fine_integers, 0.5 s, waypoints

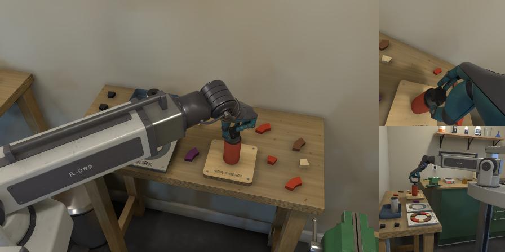R 378 -534 149, -1 1 -100, 77 -64 -1, 42, tips 15 19 122, 24 76 123, 6 76 122, -9 31 78, -18 33 70. Base. Camera -318 -426 883, 70 2 -71, 0 -100 -2
37815,-53358,14867,-28354,-13249,141,4241,1535,1869,12215,2351,7613,12304,594,7607,12237,-864,3116,7831,-1798,3258,6980,0,0,0

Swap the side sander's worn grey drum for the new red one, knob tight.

37886,-53465,15028,-24665,-19415,-14,1655,1680,4505,11450,2254,6032,12108,592,6220,11915,-864,3016,7439,-1720,3143,6816,-7,-8,-4
